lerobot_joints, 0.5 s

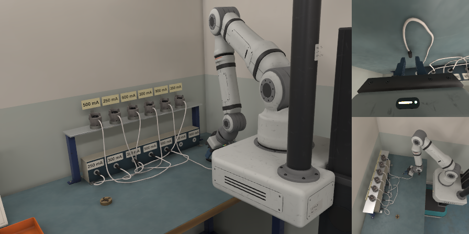R joints 19 56 141 -11 -56 -5, 469 -105 36, 63 -6 -77, 9 100 0, 26. Torso joints 590. Camera -422 754 545, 77 -59 -26, -62 -78 -6
{"j1.pos": 19.2, "j2.pos": 55.8, "j3.pos": 140.7, "j4.pos": -10.9, "j5.pos": -55.6, "j6.pos": -4.8, "grip.pos": 24, "t1.pos": 590.4}

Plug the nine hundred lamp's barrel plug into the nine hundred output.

{"j1.pos": 18.9, "j2.pos": 59.3, "j3.pos": 138.1, "j4.pos": -10.5, "j5.pos": -56.5, "j6.pos": -4.9, "grip.pos": 24, "t1.pos": 590.4}
